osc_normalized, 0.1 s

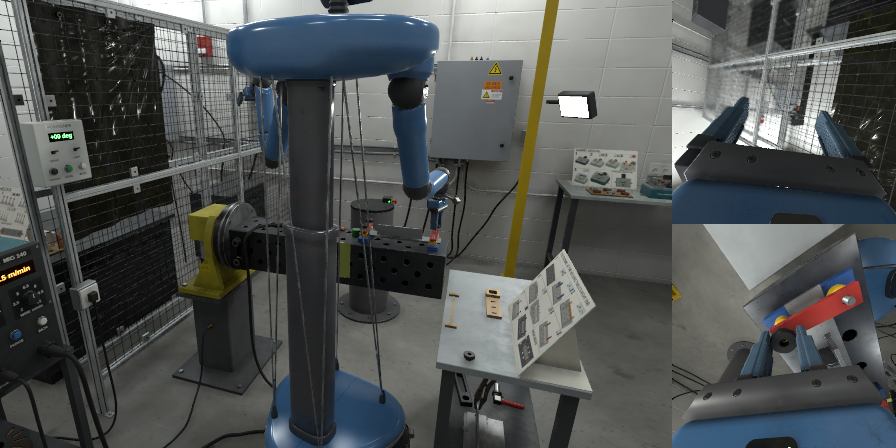R 561 -189 228, 0 0 -100, -99 11 0, 35. L 346 677 731, 46 78 -42, -86 50 0, 94. Base. Camera -1107 -709 791, 81 50 -31, 53 -85 1

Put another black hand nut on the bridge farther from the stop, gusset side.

[0.000, 0.000, -0.008, 0.000, 0.000, 0.000, 1.00, 0.000, 0.000, 0.000, 0.000, 0.000, 0.000, -1.00, 0.000, 0.000, 0.000]
